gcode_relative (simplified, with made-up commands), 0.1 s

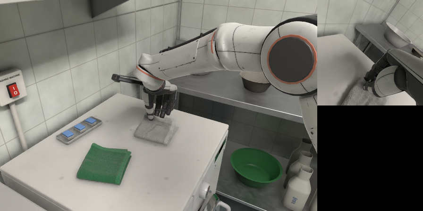R 772 220 54, 12 2 -99, 91 -41 10, 0, tips 22 57 178, 32 75 180, 6 73 179, -18 70 173, -39 73 155. Camera -22 363 546, 85 -18 -49, -19 -98 2

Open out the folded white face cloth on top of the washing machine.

G91 G1 X-2.4 Y1.7 Z10.3 A2.0 B0.2 C0.7 S0.0
